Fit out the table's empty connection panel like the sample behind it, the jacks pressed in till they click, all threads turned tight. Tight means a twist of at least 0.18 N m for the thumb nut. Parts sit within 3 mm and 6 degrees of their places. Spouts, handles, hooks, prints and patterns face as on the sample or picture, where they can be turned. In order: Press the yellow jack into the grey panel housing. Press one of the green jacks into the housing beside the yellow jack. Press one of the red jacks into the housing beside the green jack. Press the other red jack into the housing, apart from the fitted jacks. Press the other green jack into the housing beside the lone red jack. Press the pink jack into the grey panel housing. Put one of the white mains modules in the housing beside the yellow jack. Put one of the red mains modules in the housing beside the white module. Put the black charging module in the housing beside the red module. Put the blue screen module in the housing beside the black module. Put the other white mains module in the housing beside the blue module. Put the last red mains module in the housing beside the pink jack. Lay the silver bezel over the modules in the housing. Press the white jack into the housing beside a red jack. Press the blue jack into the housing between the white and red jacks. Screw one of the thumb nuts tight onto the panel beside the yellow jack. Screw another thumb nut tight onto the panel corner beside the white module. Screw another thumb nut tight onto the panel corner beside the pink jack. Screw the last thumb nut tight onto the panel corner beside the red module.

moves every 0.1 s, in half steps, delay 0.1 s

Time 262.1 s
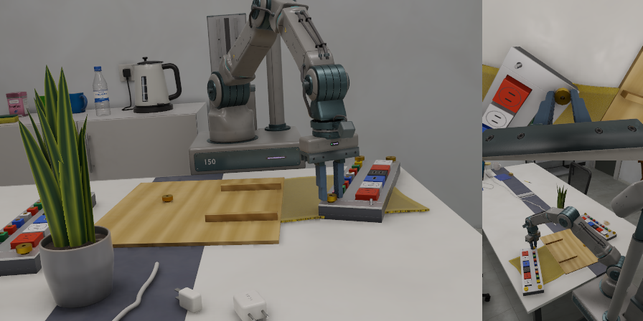C513 R536576501500600500402500479025e519476577

R498502501500616500500
R498502501500616500500
R500502500500618500500e537516512
R501502502500618500500
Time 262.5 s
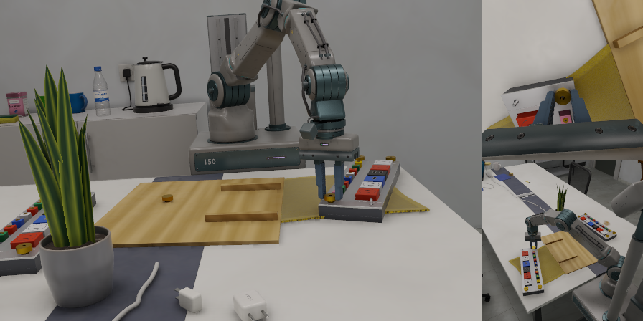C513 R536576501500600500418500558025e525477579

R501502502500618500500
R500502500500618500500
R500502500500616500500
R500502500500616500500
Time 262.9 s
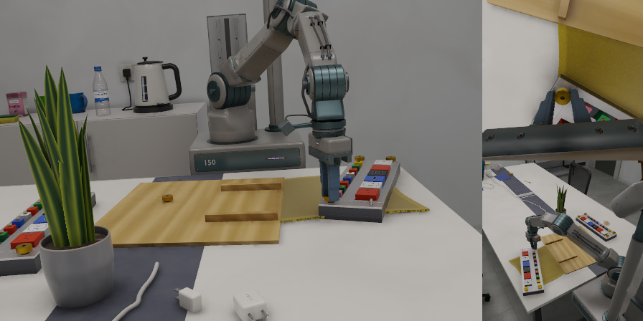C513 R536576501500600499488501599025e532481581

R500502500500618500500
R500502500500618500500
R500502500500618500500e529522508
R500502500500610500510
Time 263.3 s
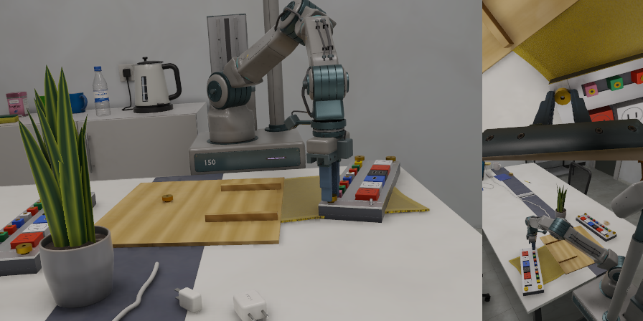C513 R536576501499600500565501576025e537484583

R500502500500572500509
hold
hold
hold
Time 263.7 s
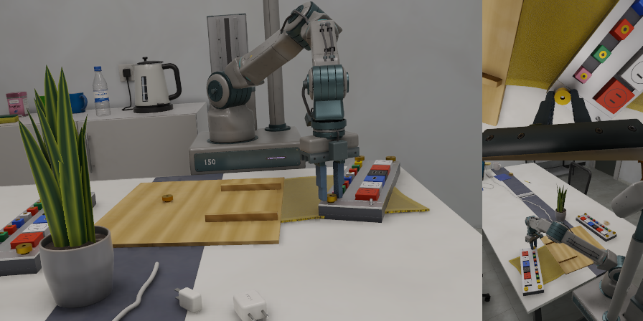C513 R536576501499600500594501533025e540487584

hold
R498500501500492500500
R498498501500454500500
R500498500500414500500
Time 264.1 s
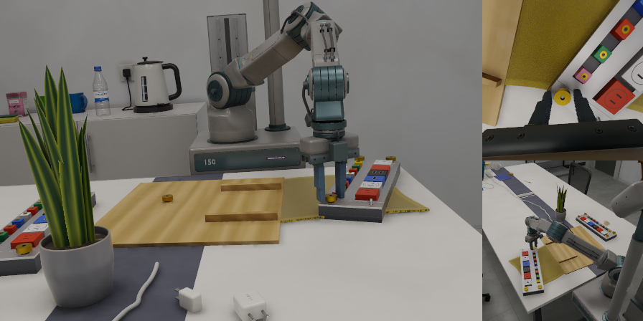C513 R536576501499600500594501535034e540487583

R500498500500390500500
R500498500500384500500e477482494
R500500500500384500500
R500500500500384500500
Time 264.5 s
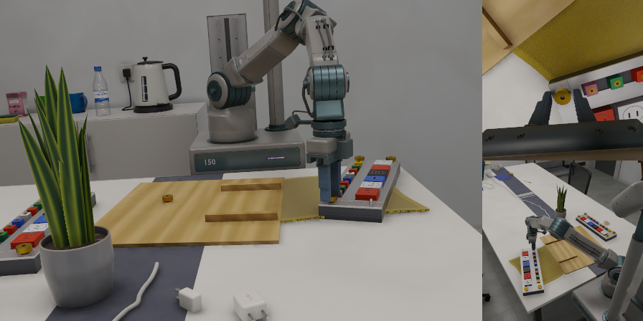C513 R536576501499600499550501587034e536483582

R498500499500384500500
R498500501502384499500
R500500500502384499500
R500500500500384500500
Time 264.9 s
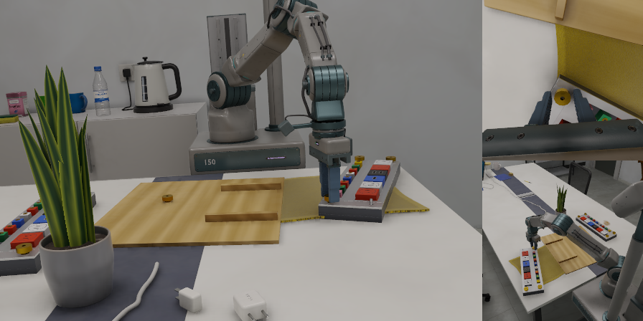C513 R536576501500600500471500596034e530480580

R500498500500384500500e475490493
R500498500500386500500
R500500500500386500500
R500500500500384500500
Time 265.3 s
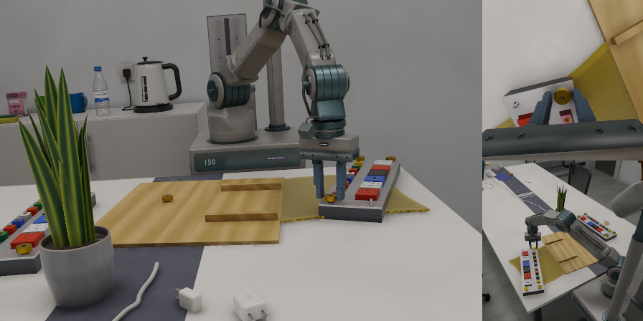C513 R536576501500600500411500545034e524478579

R500500500500384500500
R502500499500384500500
R500500500500384500500
R500500500500384500500
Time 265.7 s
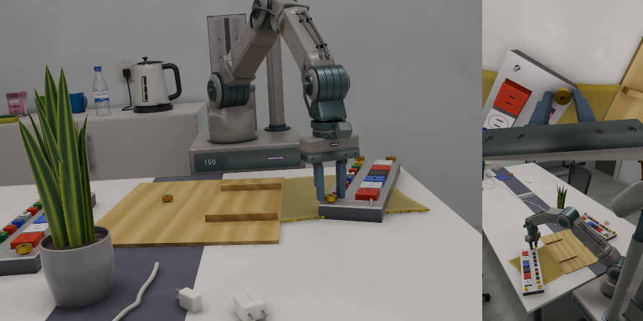C513 R536576501500600500406500465034e518476576

R498500501500384500500
R500500500500386500500e476500490
R501500502500386500500
R501500502501384502500
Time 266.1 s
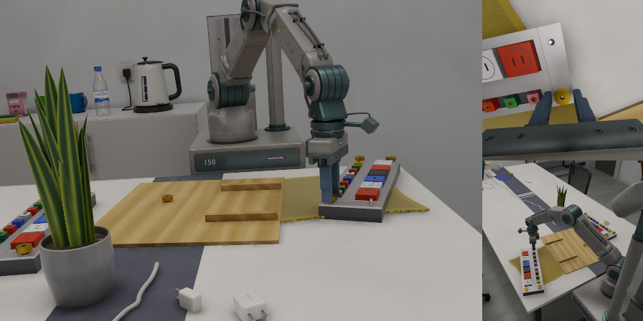C513 R536576501500600500461500408034e511475574

R498500501500384500500
R500500500500392500466
R500500500500430500500
R500500500500470500500
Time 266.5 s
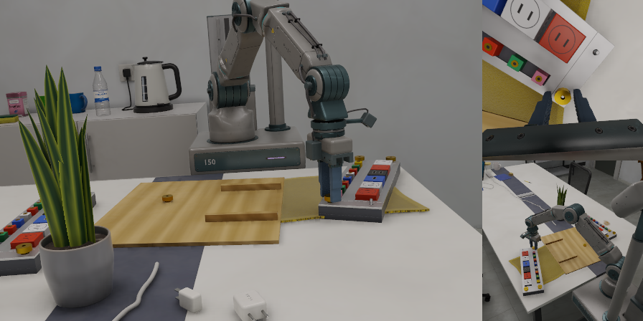C513 R536576501500600500538500408028e505476572

hold
R500500500500508500500
R500500500500544500500
R500500500500584500500
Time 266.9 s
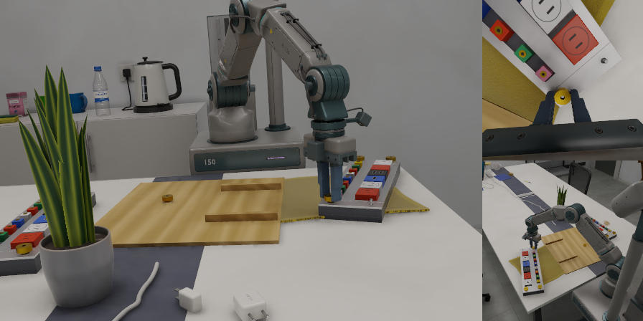C513 R536576501500600500549500413025e505476572

R500500500500606500500
R500500500500610500500
R500500500500608500500
R500500500500608500500
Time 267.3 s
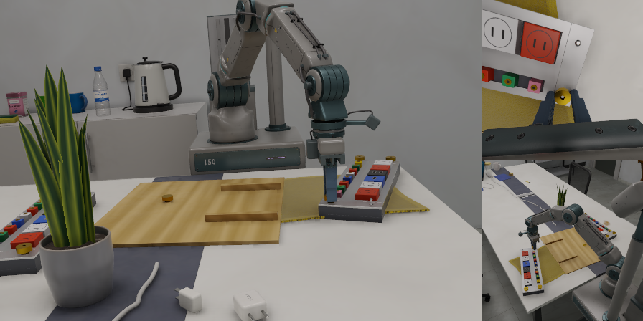C513 R536576501500600500485500401025e509476573

R500500500500610500500
R500500500500610500500
R500500500500610500500e537504512
R500500500500610500500
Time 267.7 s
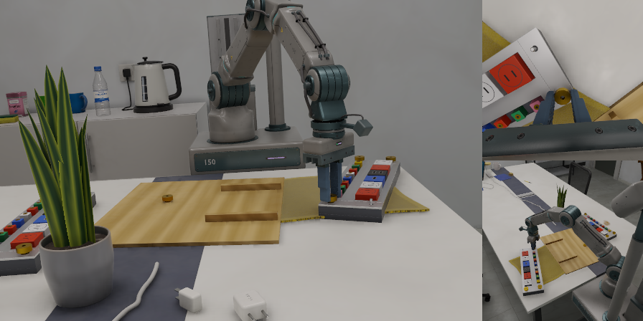C513 R536576501500600500421500439025e515476575

R500500500500610500500
R500500500500610500500
R500500500500612500500
R500500500500612500500
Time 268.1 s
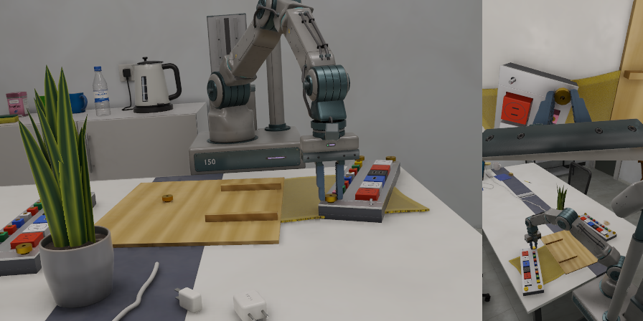C513 R536576501500600500401500510025e522477578

R500500500500614500500
R498500501500616500500
R498500501500618500500
R498500501498618501500
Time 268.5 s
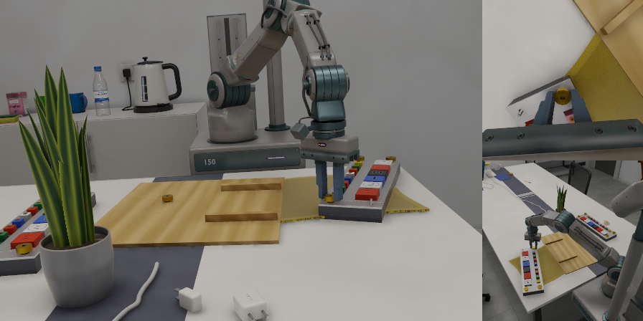C513 R536576501500600500434500575026e527479579

R498500501500616500500e535518513
R498500501500616500500
R498500501500618500500
R498500501500614500500
